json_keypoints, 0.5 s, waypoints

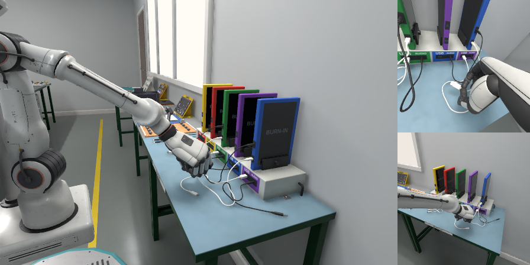R 553 -147 49, 21 22 -95, 70 -72 -1, 0, tips 24 55 155, 27 73 157, 10 63 97, -14 59 86, -30 57 78. Base. Camera 187 -812 452, 47 83 -30, 88 -48 2
{"arm": {"points": [527.1, -173.5, 162.7, 545.8, -139.5, 48.8, 559.8, -153.8, 48.5], "thumb": [24.5, 54.8, 154.6], "index": [26.7, 73.5, 156.6], "middle": [9.6, 62.6, 97.2], "ring": [-14.4, 58.6, 86.0], "little": [-30.2, 56.8, 77.8]}, "base": [0.0, 0.0, 0.000]}

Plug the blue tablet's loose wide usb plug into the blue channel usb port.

{"arm": {"points": [570.0, -149.2, 159.9, 600.4, -118.0, 47.6, 607.8, -136.6, 46.2], "thumb": [26.2, 67.3, 148.8], "index": [29.2, 63.1, 150.3], "middle": [9.6, 62.6, 94.1], "ring": [-14.9, 59.4, 83.4], "little": [-30.2, 57.7, 76.6]}, "base": [0.0, 0.3, 0.000]}
